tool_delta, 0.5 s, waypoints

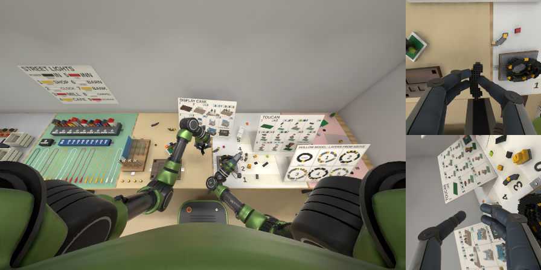R 225 782 323, 65 28 71, -23 96 -17, 25, tips 0 -22 146, 12 21 147, -12 20 146. L -2 779 377, -1 100 -1, 98 1 -19, 10, tips 0 15 146, 12 -11 147, -12 -12 147. Base. Head 0 59. Camera 960, 0 86 51, 100 0 0

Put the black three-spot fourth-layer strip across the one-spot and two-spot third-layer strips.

R411545373523421483499t500500500i500500500m500500501 L500500498500500498490t500493497i500504498m500505498 B500500500
